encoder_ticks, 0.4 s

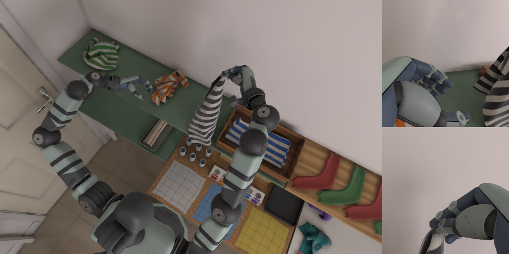R joints 143 4 71 21 38 -50 -17, 587 -11 892, 16 82 -55, 91 9 41, 0, tips 10 40 104, 18 39 104, 3 44 107, -11 38 102. L joints 147 67 67 89 49 -41 -15, 505 262 663, -1 -86 -51, -100 0 1, 37, tips 13 -15 105, 17 -64 106, 4 -65 105, -11 -65 102. Torso joints 837. Base. Camera 140 -111 1431, 39 17 -91, 51 -86 6
3680,2098,2859,2291,2477,1478,1850,0,10,40,104,18,39,104,3,44,107,-11,38,102,3725,2810,2810,3056,2604,1582,1874,37,13,-15,105,17,-64,106,4,-65,105,-11,-65,102,837,0,0,2048

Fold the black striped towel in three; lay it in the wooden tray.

3638,2124,2879,2320,2497,1451,1859,0,17,72,87,15,21,95,4,30,99,-11,38,102,3688,2802,2783,3006,2573,1556,1824,37,13,-15,105,17,-64,106,4,-64,105,-11,-65,102,837,0,0,2048
